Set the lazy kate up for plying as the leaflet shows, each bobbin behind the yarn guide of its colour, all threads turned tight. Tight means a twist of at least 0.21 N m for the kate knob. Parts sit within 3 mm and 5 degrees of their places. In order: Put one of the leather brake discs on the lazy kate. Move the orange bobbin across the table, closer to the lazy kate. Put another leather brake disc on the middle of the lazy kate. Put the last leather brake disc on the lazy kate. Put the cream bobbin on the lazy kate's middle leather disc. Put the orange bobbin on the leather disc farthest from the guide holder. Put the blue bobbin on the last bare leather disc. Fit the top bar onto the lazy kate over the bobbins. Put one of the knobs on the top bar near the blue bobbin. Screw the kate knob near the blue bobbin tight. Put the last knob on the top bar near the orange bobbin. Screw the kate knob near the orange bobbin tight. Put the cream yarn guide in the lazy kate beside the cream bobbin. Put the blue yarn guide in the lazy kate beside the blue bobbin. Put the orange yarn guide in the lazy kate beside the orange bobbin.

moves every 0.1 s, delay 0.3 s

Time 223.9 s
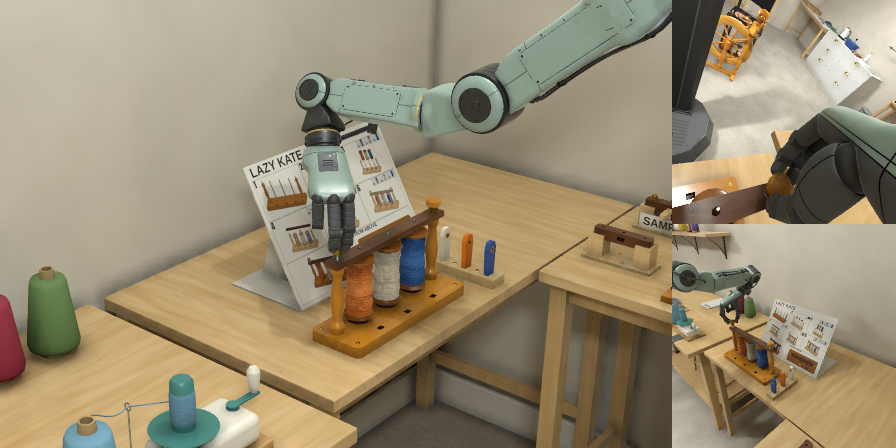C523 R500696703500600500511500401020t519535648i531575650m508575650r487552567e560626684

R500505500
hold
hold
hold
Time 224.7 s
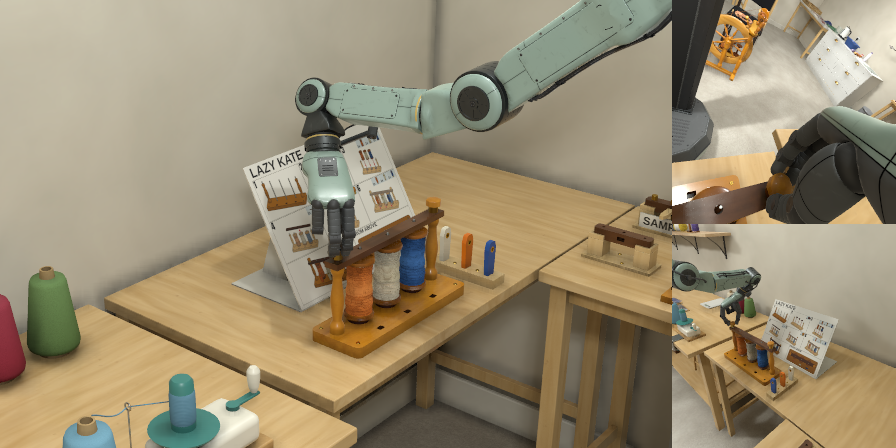C523 R499699703500600500508500400020t519535648i531575650m508575650r487552567e560625685

R500500500500543500500
R500501500500543500500
R500500500501542501500
R500500500501541501500
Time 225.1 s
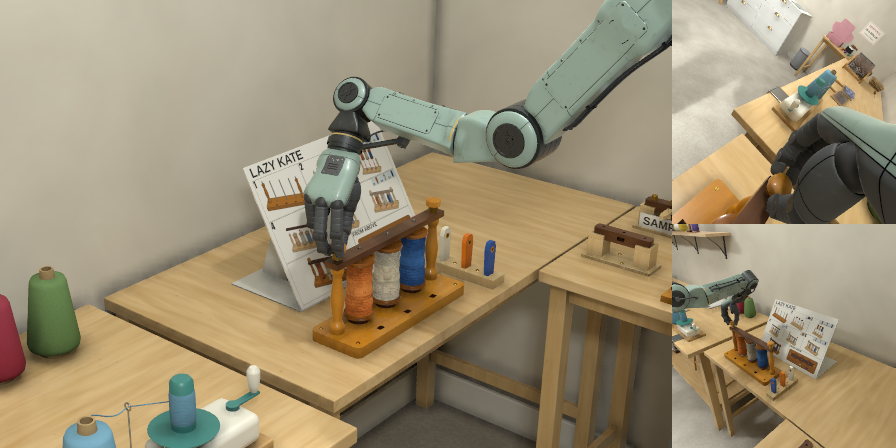C523 R500699703500600500451500413020t518536648i531575650m508575650r487552567e575639679

R500500500500539500500t503518495m500491497
R500500501500536500500
R500500501501534500500
R500500500501533500500
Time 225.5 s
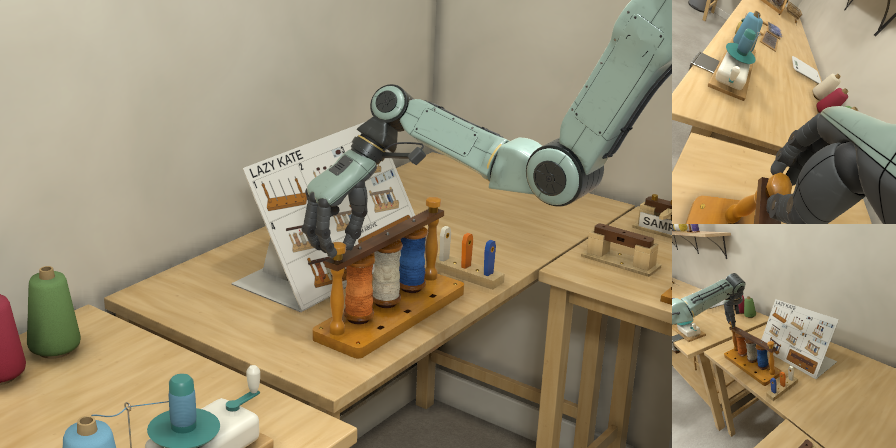C523 R500699703500600500409500460020t518536648i531574650m508575650r487552567e590650667

R500500500501531501500
R500500500501530501500
R500500500500529500500
R500500501500529500500
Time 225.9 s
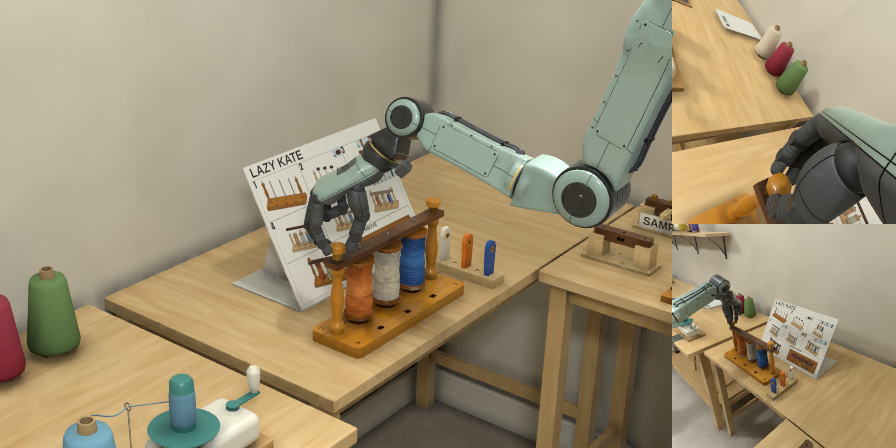C523 R500699703500600500401500510020t519535649i531575650m508575650r487552567e599655657

R500500501500530500500
R500500500500530500500
R500500500500530499500
R500500501500530499500
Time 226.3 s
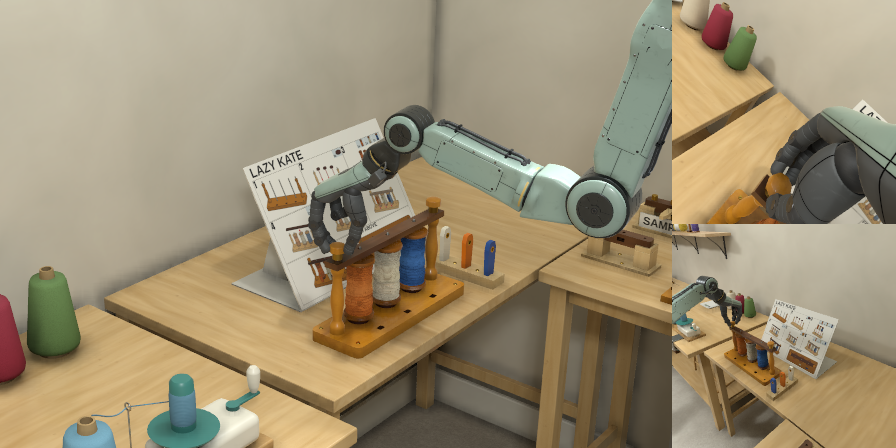C523 R500699703500600500415500553020t519535649i531575650m508574650r487552567e603657652

R500500501500531500500
R500500500501532500500
R500500500500533499500
R500500501500536499500
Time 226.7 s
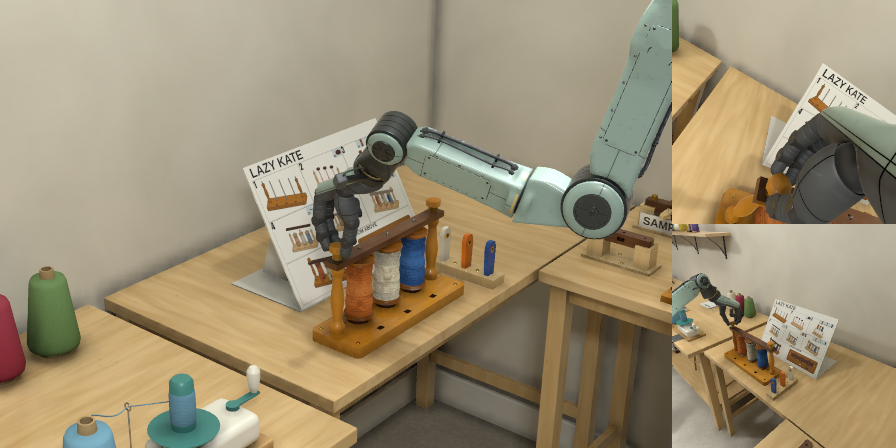C523 R500699703500600500447500585020t519535649i531574650m508574650r487552567e600656650

R500500501500538500500
R500500501500539500500
R500501501499541500500t504519495i498491497
R500500501499541500500
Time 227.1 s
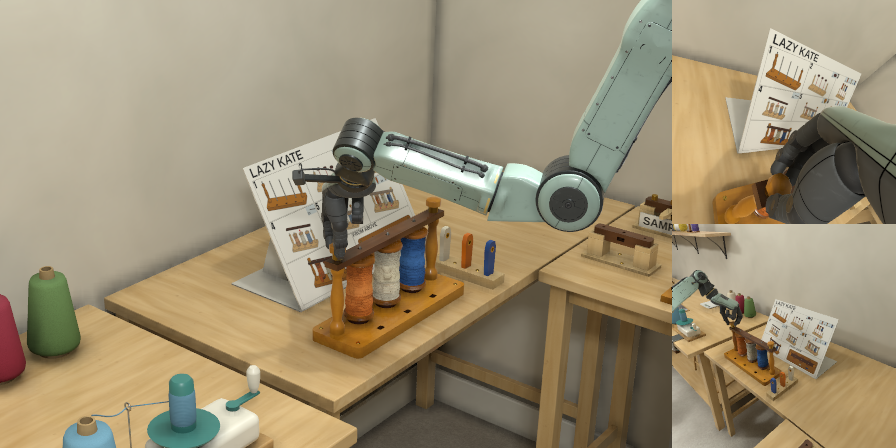C523 R500699703500600501498499600020t519535649i531574650m508574650r487552567e589653650

R500500501499529499500
R500500501500512499500
hold
R501500501499500500500
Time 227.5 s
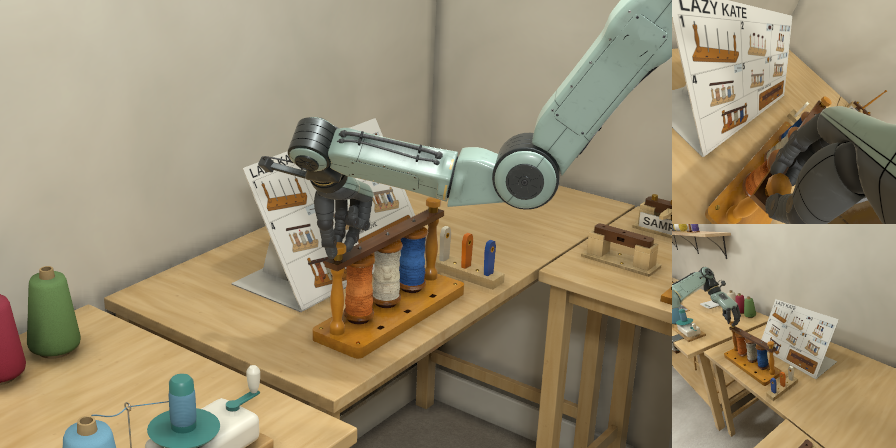C523 R500699703499600501554500584020t519535649i531574650m508574650r487552567e572645653

hold
Rt503517495i499492497m500493497
R500500500499499500500t501508498i499496499m500497499
R500500500499498500500t500500499i500501500m500501500
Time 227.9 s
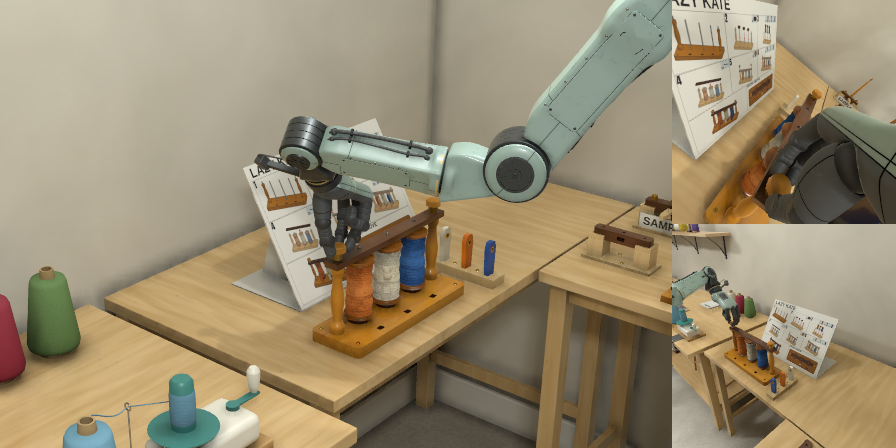C523 R500699703500600501559500581020t519535649i531574650m508574650r487552567e569643654

R500500501500496500500t500499500
R500500500500494500500i500501500m500501500
R500500500500483500500t501500500i500501500m500501500
R500501500500468500500t500499500i500502500m500502500
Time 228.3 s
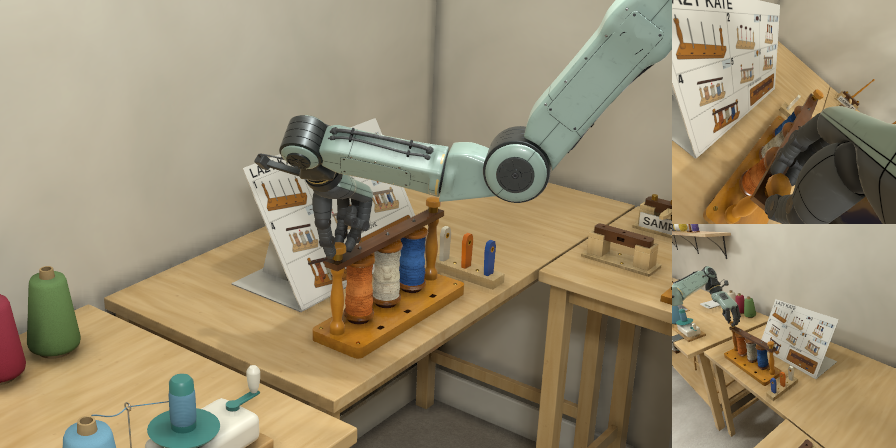C523 R500699703500600500557500582023t519533649i531575650m508575650r487552567e569643654

R501501500500460500500t500495500i500506500m500507500r500499502
R501500500500459501500m500507500r500498506
R501500500500460501500t500498500m500505500
R500500500500462501500t500501500m500501500r500499506
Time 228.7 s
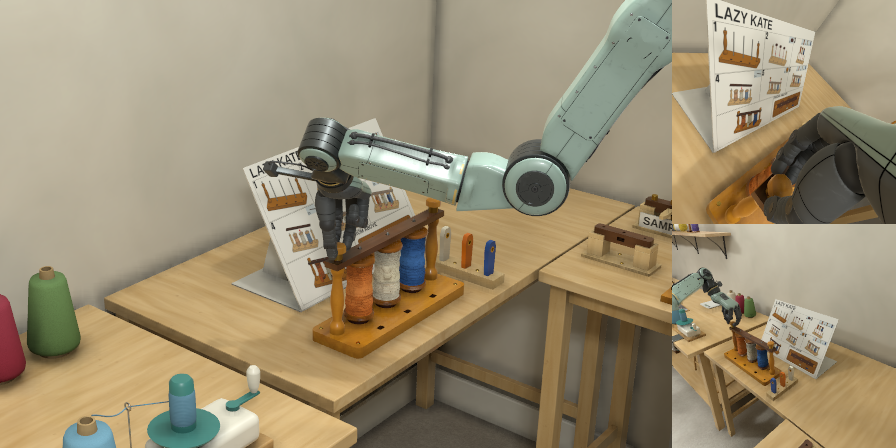C523 R499699703501600500526500597026t520532649i531577650m508577650r487552567e576648652

R500500500500465501500r500499506
R500500500500468501500r500499506
R500500499500468501500r500499504
R500500500500469501500r500499502
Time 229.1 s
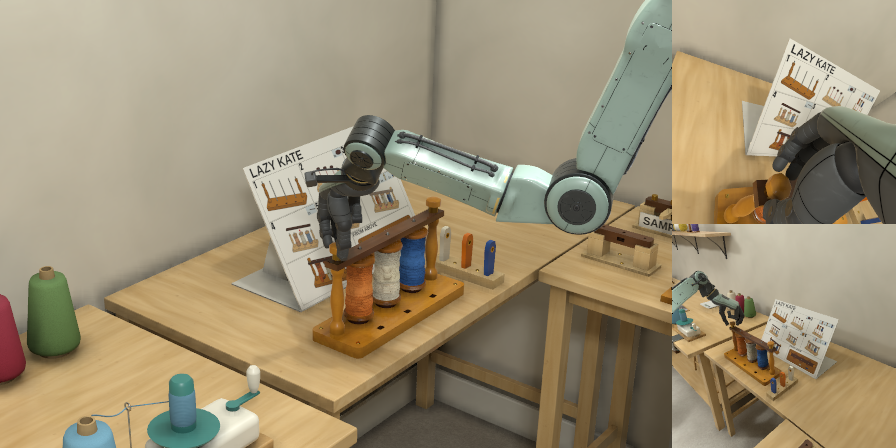C523 R500699703501600500467500595034t519529649i531582650m508583650r487550574e593654650

R500500500500470501500
R500500500499470500500
R500500500499470500500
R500500501500470501500
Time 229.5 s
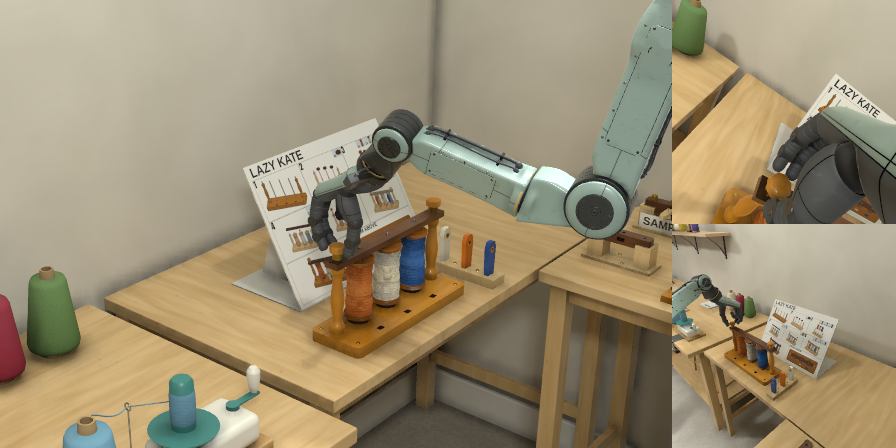C523 R500699703500600501428500569034t519530649i531582650m508583650r487549579e601657650

R500500501500470501500
R500500500499471500500
R500500500499470500500
R500500500499468500500
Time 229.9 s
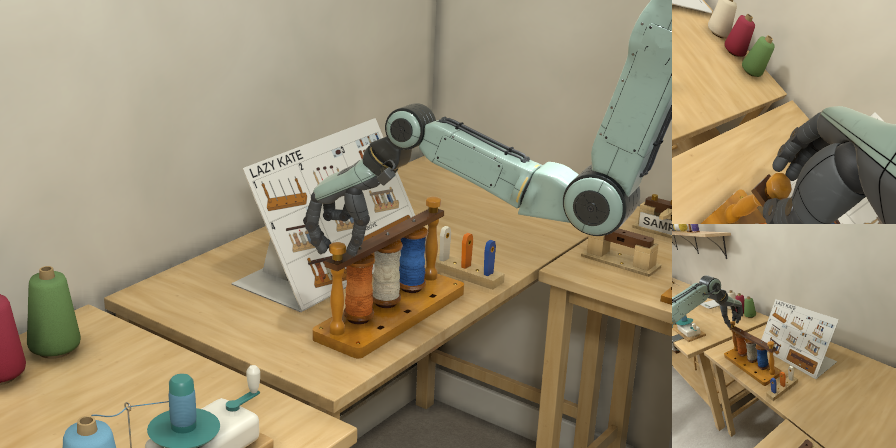C523 R500699703500600501404500529034t519530649i531582650m508583650r487548580e602656653

R500500501500466500500
R500500501500465500500
R500500500499462499500
R500500500499460499500
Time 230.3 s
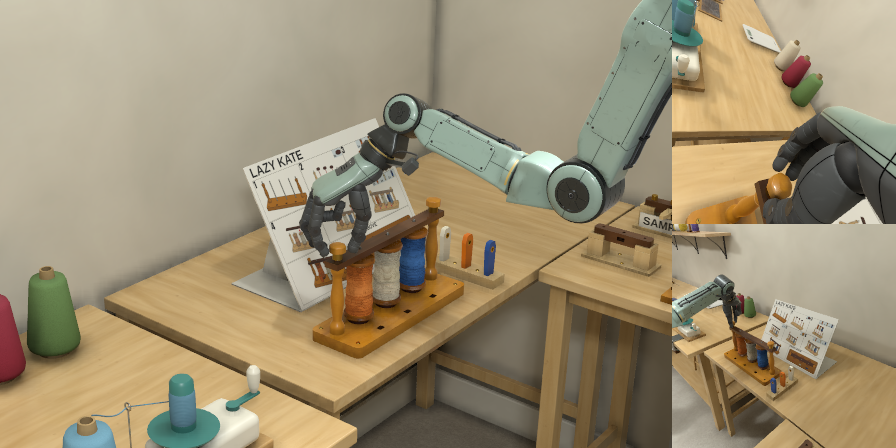C523 R500699703500600500402500482034t519530649i531582650m508583650r487548580e597654660

R500500501500459499500
R500500500500458499500
R500499500500458499500
R500499500500459499500
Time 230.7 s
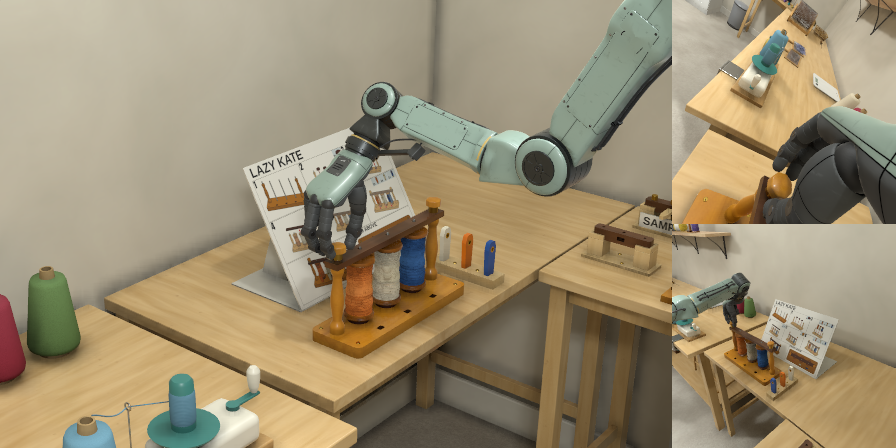C523 R500699703499600500428500431034t519530649i531582650m508583650r487548580e586647671

R500499500500461499500
R500499499500463499500
R500499499500476499500
hold
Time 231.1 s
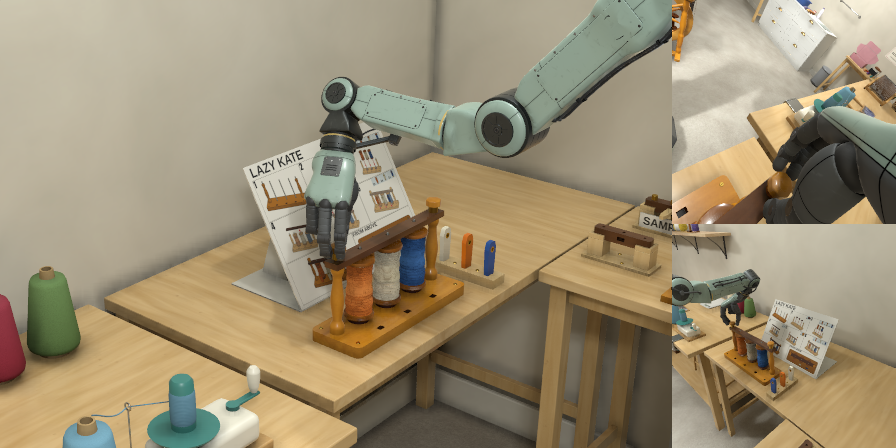C523 R500699703499600500483500402034t519530649i531582650m508583650r487548580e570635681

hold
hold
Rt500502500i500499500m500498500
Rt500506500i500495500m500495500
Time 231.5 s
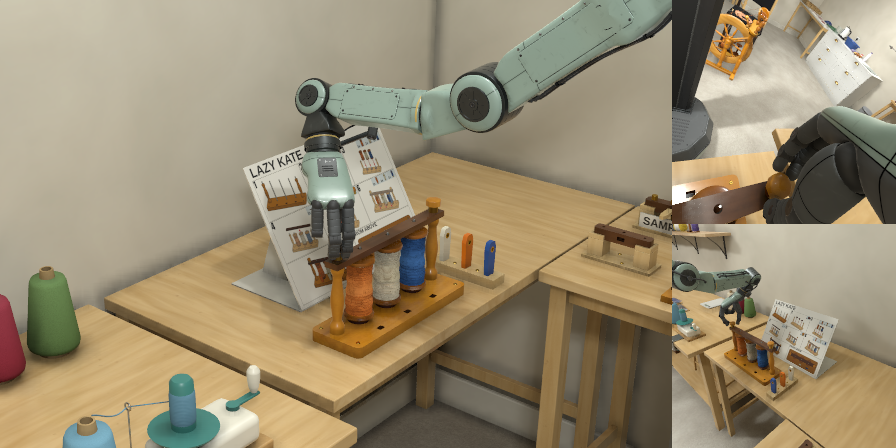C523 R499699703500600500511500401034t519530649i531582650m508583650r487548580e560625685

Rm500495500
Rt500505500i500495500m500495500
Rt500500499i500495500m500495500
R501500500i500495500m500495500
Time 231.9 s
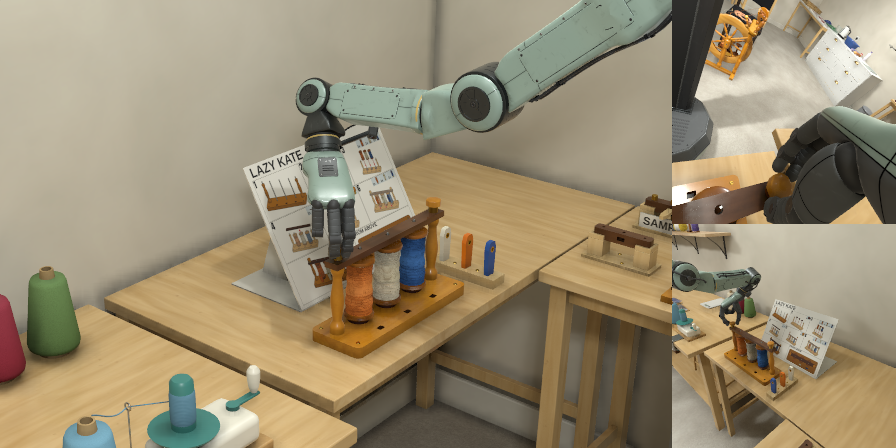C523 R499699703500600500511500401027t520533649i531579650m508580650r487548580e560625685

Rt500505499i500498499m500498499
Rt501513497i499497498m500496497r500500498
Rt502521495i499494497m500494496r500500496
Rt502521494i498492497m500492496
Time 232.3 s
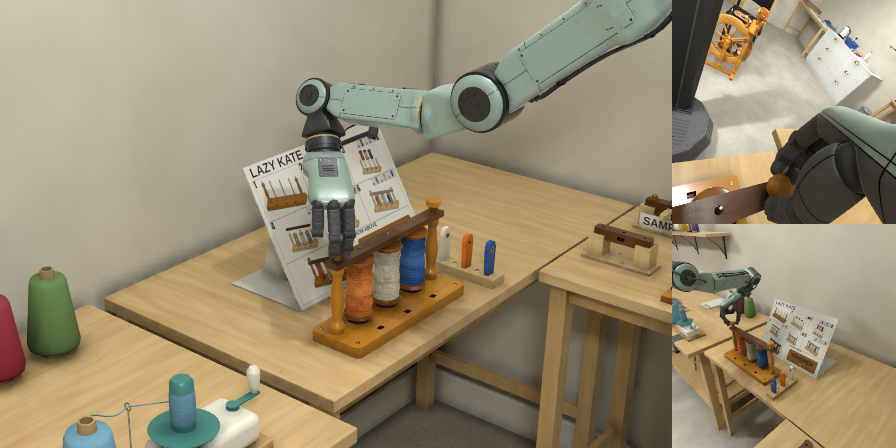C523 R500699703500600500511500401023t519533648i531575650m508575651r487548580e560625685

R500499500500501500500r500500496
R500500499500514500500t502518495m500491497r500500497
R500500499500530500500i499491498r500500497
R500500500500538500500r500501497
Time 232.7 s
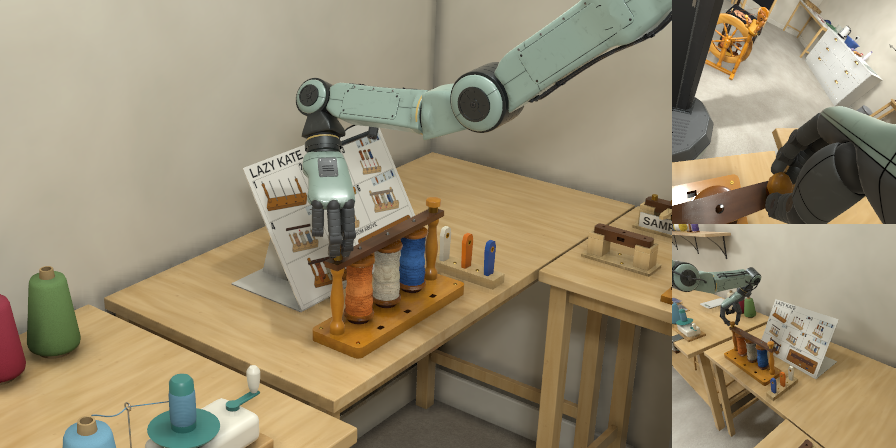C523 R500699703500600500511500401020t520536648i531576649m508576649r487548576e560625685

R500500500500541501500
R500500500500543501500r500501497
R500500500500543501500
R500500500500542500500r500501497
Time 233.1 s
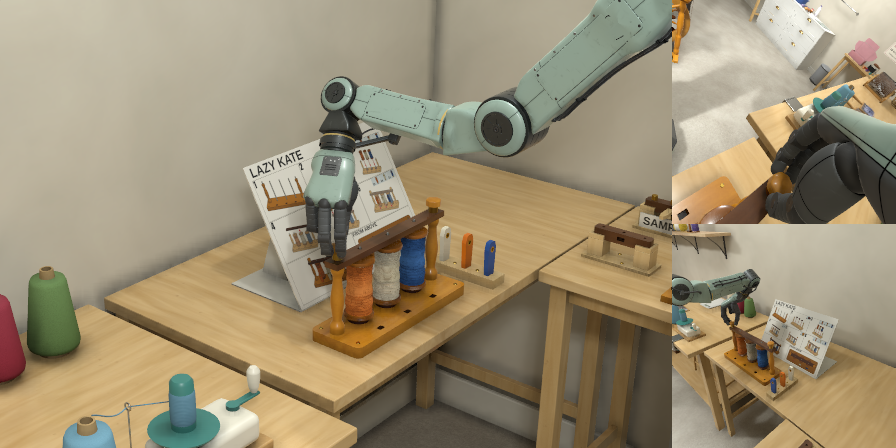C523 R500699703501600500466500406020t520536648i531575650m509576650r487549572e570635682

R500500500500541500500
R500500500500538501500
R500500500501536501500r500501499
R499500500501535500500
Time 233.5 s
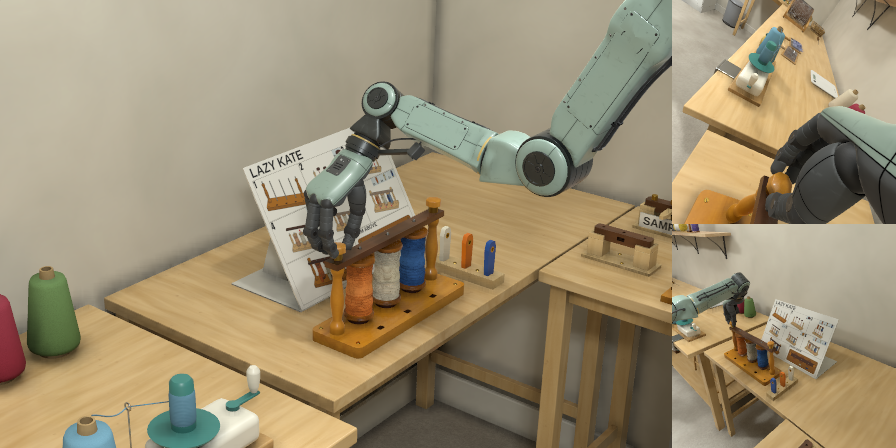C523 R500699703501600500416501445020t520536648i531575650m509576650r487550569e586648671

R499500500500533500500
R500500500500531500500
R500500500501530500500
R500500501501529500500
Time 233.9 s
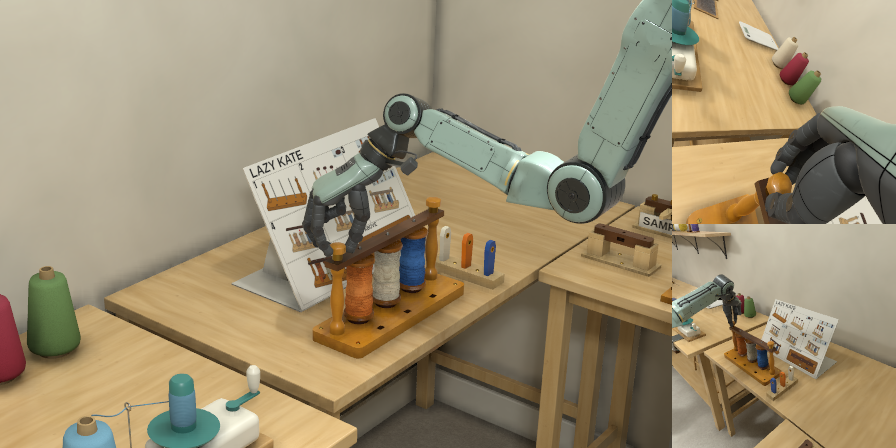C523 R500699703500600500400500497020t520536649i531575650m509576650r487551568e597654660

R500500501500529500500
R500500501500530500500
R500500501500530500500
R500500501500530500500
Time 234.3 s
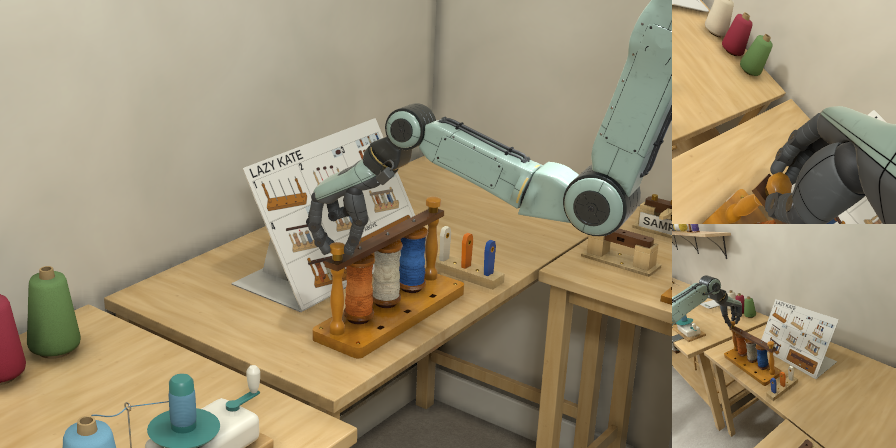C523 R500699703500600500409500542020t520536649i531575650m509576650r487551567e602656653

R500500501501530500500
R500500501501531500500
R500500501500532499500
R500500501499533499500
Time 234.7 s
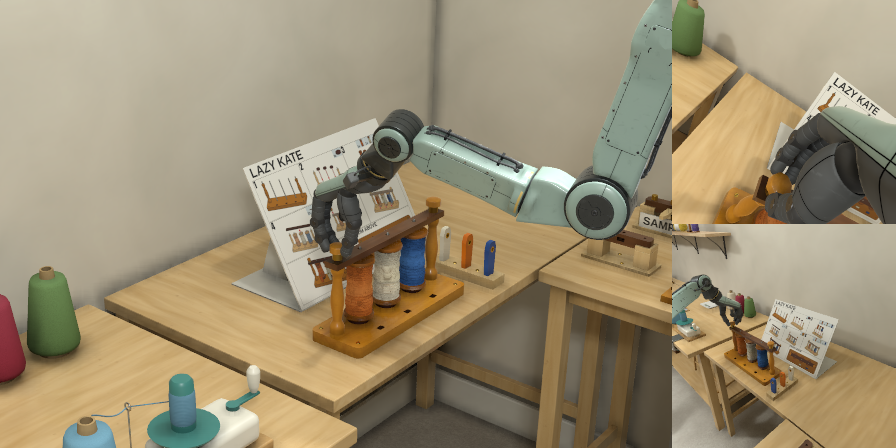C523 R500699703500600500437500578020t520536649i531575650m509576650r487551567e601657650

R500500501500536499500
R500500501500538499500
R500501501500539499500
R501501501499541499500
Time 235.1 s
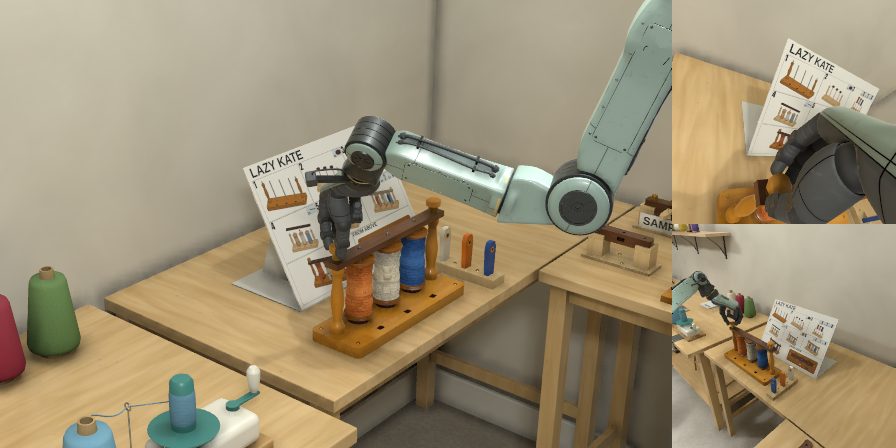C523 R500699703499600500482500598020t520536649i531575650m509576650r487551567e593655650

R501500501499542499500
R501500501500531499500
R501500501500514499500
hold
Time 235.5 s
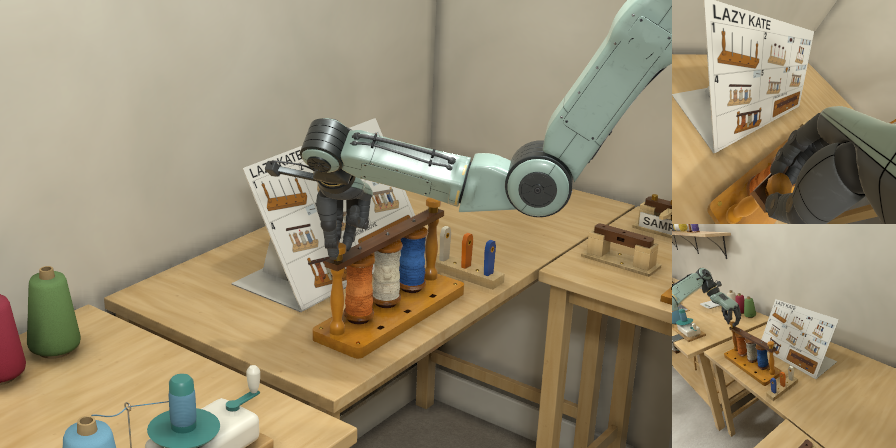C523 R499699703499600500541500591020t519536649i531575650m509576650r487551567e577648652

Rt504519494m499491496
Rt504518495i498493498
R501500501499499499500t501509498i499497499m500496499
R501500501499498500500t499500500i501500500m501500500
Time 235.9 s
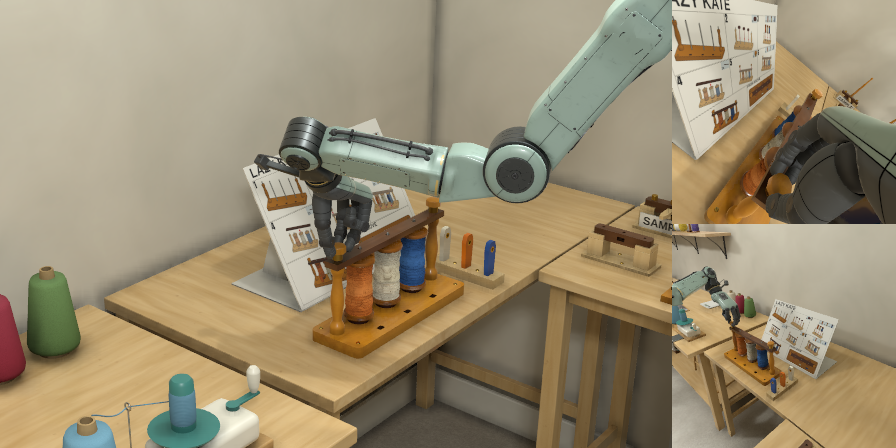C523 R499699703499600501559499581020t519536649i531574650m509576650r487551567e569643654

R501500501499497500500t499500500i501500500m501501500
R501501501499494500500t499500500i500501500m500501500
R501501500499484499500t500500499m500501500
R501501500500469499500t500499499i500502500m500502500
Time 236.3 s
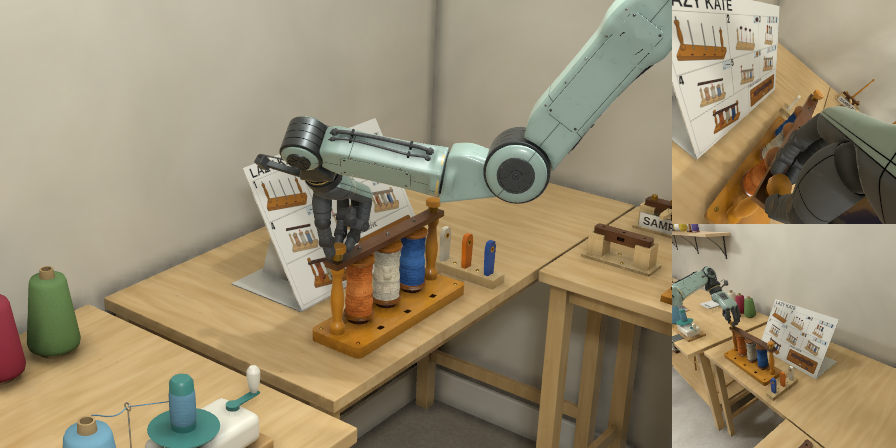C523 R499699703499600501557500582023t519534649i531575650m509576650r487551567e569643654

R501501500500460500500t500496499i500506500m500506500r500499501
R502500499500459501500r500498506
R501500500500460501500r500497508
R500501500500462500500t500500501r500498508
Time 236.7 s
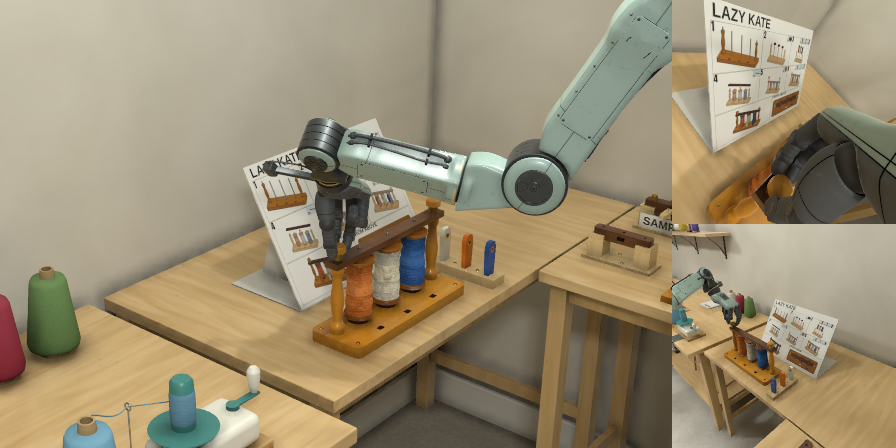C523 R499699703501600500527500596026t519532648i531577650m509578650r487551567e576647652

R500501500500465500500r500499506
R500500499500467501500m500499500r500500504
R500500499500468501500
R501500500499469501500
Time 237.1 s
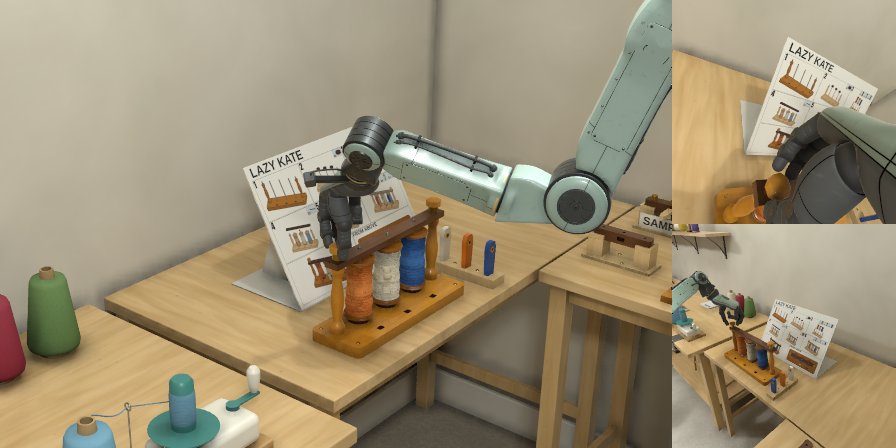C523 R500699703501600500469500595034t519529649i531582650m509583650r487548576e592654650

R501500501499469501500r500500501
R500500501500470501500
R499500500500470501500
R500500499499470500500
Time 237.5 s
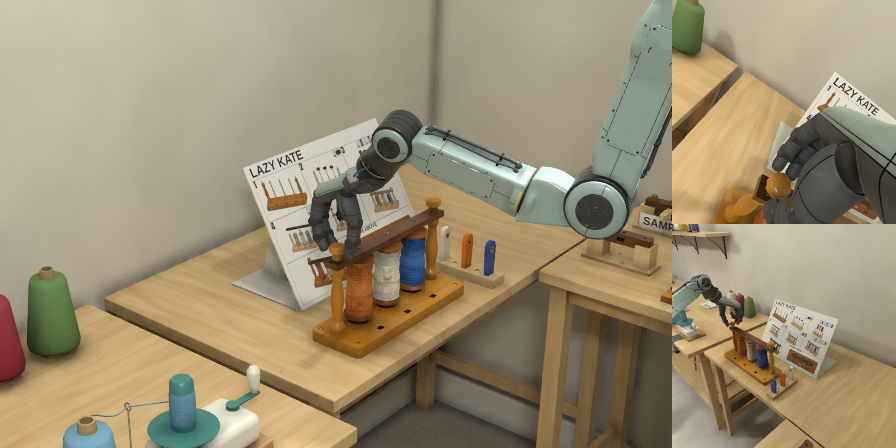C523 R500699703501600500428500570033t519530649i531582650m509582650r487548579e601657650

R500500500499471500500
R500500501499471500500
R500500501500469500500
R500500500500468500500
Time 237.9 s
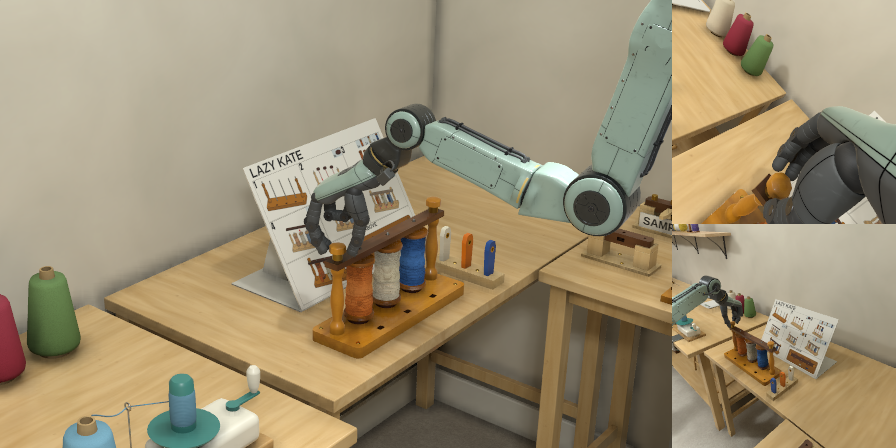C523 R500699703500600500405500531033t519530649i531582650m509582650r487548580e602656653

R500500500499466500500
R500500500499465500500
R500500501500463500500
R500500501500461499500
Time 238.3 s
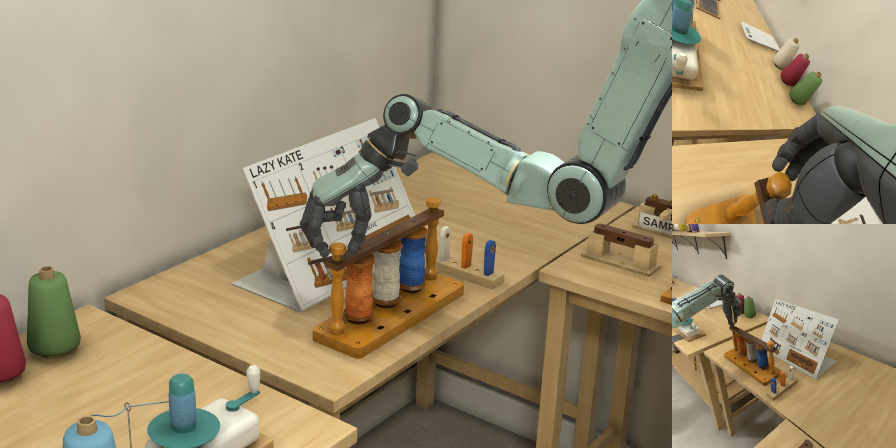C523 R500699703500600501401500483033t519530649i531582650m509582650r487548580e597654660

R500499500499459499500
R500499500499458499500
R500500500500458499500
R500500499500459499500
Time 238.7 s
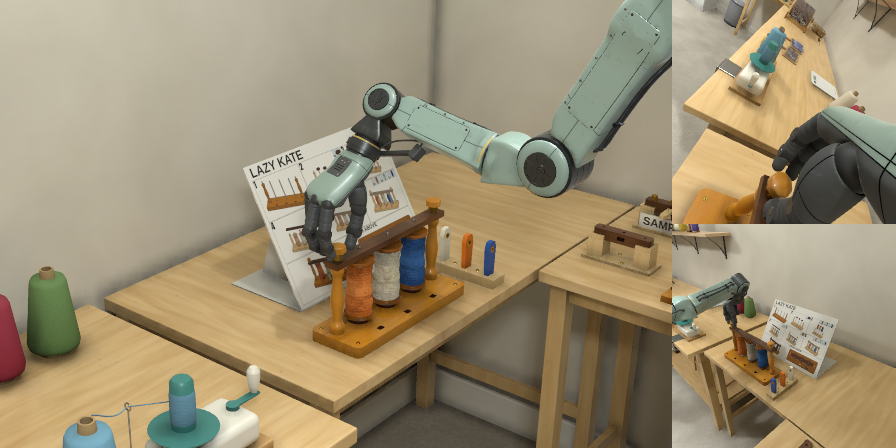C523 R500699703500600501427500432033t519530649i531582650m509582650r487548580e587648671

R500499500500460499500
R500499500500462499500
R500499499500475499500
hold
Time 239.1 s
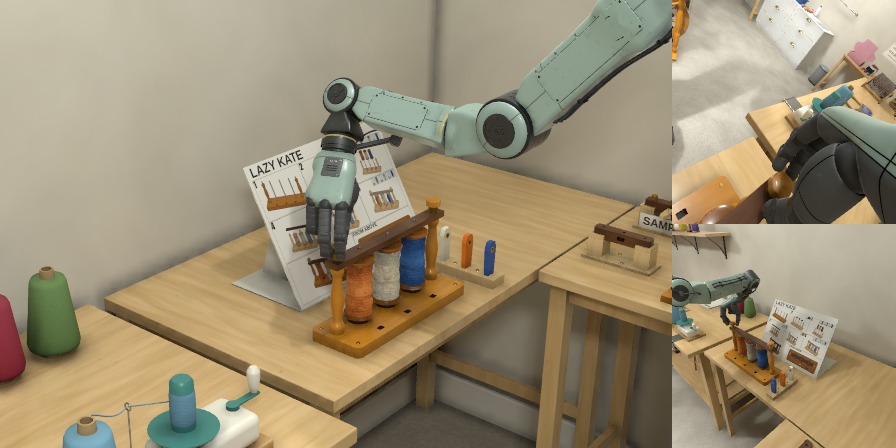C523 R500699703499600500481500402033t519530649i531582650m509582650r487548580e571635681

hold
R501499500500500500500
hold
Rt501503500i499499500m500499500
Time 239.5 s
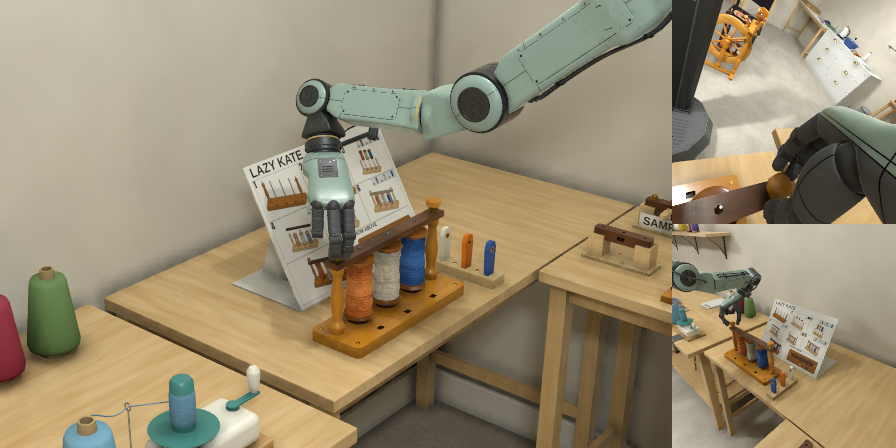C523 R500699703500600500511500401033t519530649i531582650m509582650r487548580e560625685

Rt501506500i499495500m500495500
Rt500507500
Rt500506500i500495500m500495500
Rt500501499i500495500m500494500
